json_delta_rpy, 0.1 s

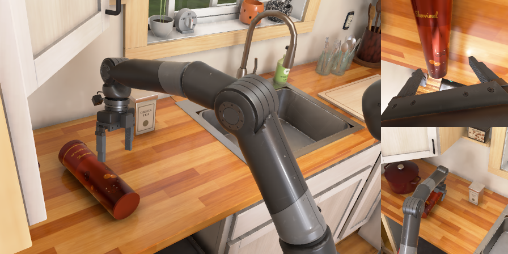R 607 216 132, -28 16 -94, 41 -87 -27, 110. Camera -133 563 777, 64 -52 -56, -57 -81 11

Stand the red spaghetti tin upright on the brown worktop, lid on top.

{"arm": {"position": {"x": 6.9, "y": 6.5, "z": -0.7}, "rotation": {"roll": 0.3, "pitch": 0.3, "yaw": -3.8}}}
